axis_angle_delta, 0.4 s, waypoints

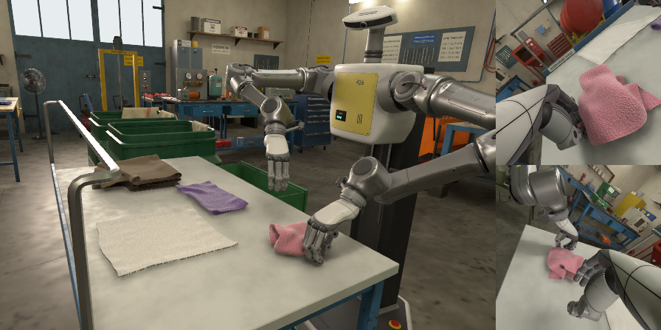R 509 171 929, -1 0 -100, 40 92 0, 38, tips 14 23 134, 25 78 135, 6 77 135, -11 78 131. L 507 386 815, 7 0 -100, -99 -7 -7, 11, tips 17 -40 132, 24 -66 134, 6 -69 134, -11 -66 132. Base. Camera 977 976 1236, -40 -88 -26, -92 40 4

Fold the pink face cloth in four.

right position: 0.0 0.1 0.0; rotation: -0.55 -0.60 0.58 0.5; gripper: 3.9; thumb: 0.0 0.0 0.0; index: 0.0 0.0 0.0; middle: 0.0 0.0 0.0; ring: 0.0 0.0 0.0
left position: 0.0 0.0 -0.3; rotation: 0.01 0.25 -0.97 0.7; gripper: 0.0; thumb: 0.2 -2.3 -0.8; index: -0.2 1.5 -0.4; middle: 0.0 0.8 -0.2; ring: 0.0 0.3 0.0
base: 0.0 0.1 0.0
